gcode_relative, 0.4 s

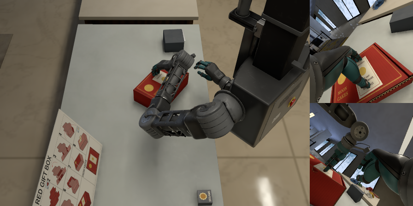R 399 -147 161, 89 -7 -46, 46 10 88, 19, tips 15 30 124, 24 64 125, 6 64 125, -10 40 66. L 525 -45 98, 3 0 -100, -99 -10 -3, 81, tips 14 0 125, 21 -95 126, 4 -97 125, -13 -99 122. Base. Camera -315 910 1416, 44 -46 -77, -72 -70 1

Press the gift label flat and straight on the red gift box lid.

T2 G91 G1 X-0.3 Y-0.2 Z-0.3 A-0.1 B0.2 C-0.2 S85.9
T2 M100 (thumb) 0.1 4.1 0.3
T2 M100 (ring) 0.0 -2.0 0.0
